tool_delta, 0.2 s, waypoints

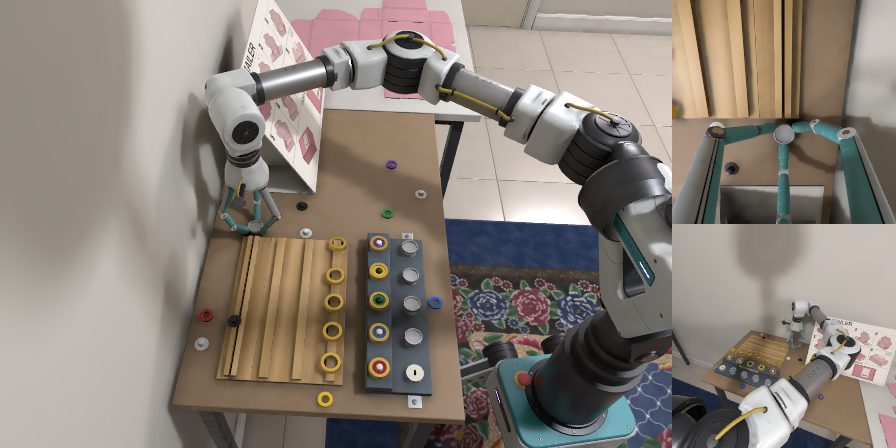R -154 893 694, 0 100 0, -84 0 54, 27, tips 0 -20 199, 17 10 199, -17 10 199. Camera 907, 1 79 62, 100 -2 0

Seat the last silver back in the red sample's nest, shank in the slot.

R501497480500501501485t500508498i489492496m511494496
